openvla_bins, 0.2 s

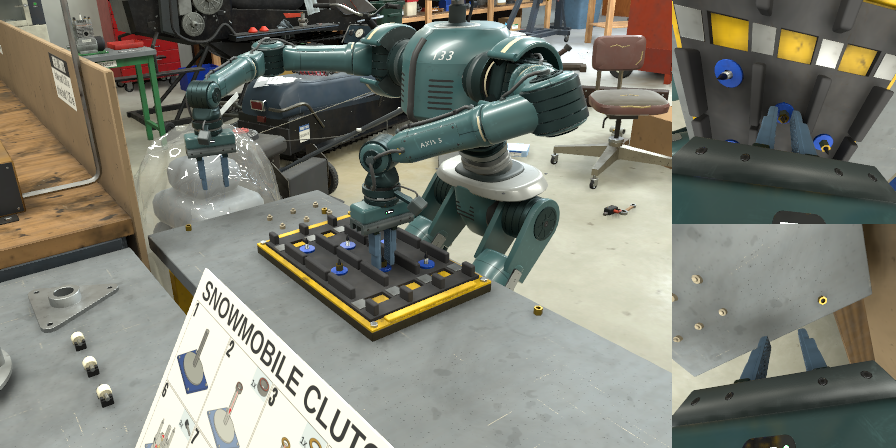R -286 -98 1465, 5 92 40, -95 17 -27, 39. L 89 68 1173, 5 91 40, -86 24 -45, 19. Base. Camera 585, -5 -91 -40

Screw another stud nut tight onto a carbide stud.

128 128 128 128 128 128 91 128 128 128 124 49 94 44 128 128 128
